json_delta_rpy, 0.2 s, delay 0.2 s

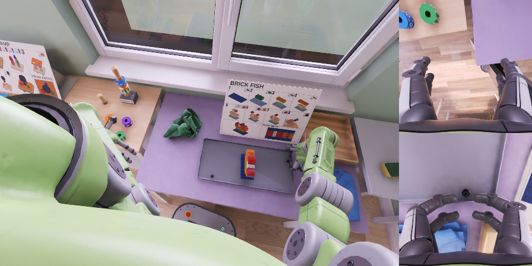R 536 -309 22, 0 0 -100, 98 18 0, 24, tips 18 -20 131, 18 20 130, -18 20 130, -18 -20 131. L 234 445 197, 0 0 -100, 0 -100 0, 126, tips 18 74 147, 18 -74 147, -18 -74 147, -18 74 147. Base. Camera 92 23 891, 43 16 -89, 35 -94 0

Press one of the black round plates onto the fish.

{"right": {"position": {"x": -0.1, "y": -0.7, "z": -5.6}}}
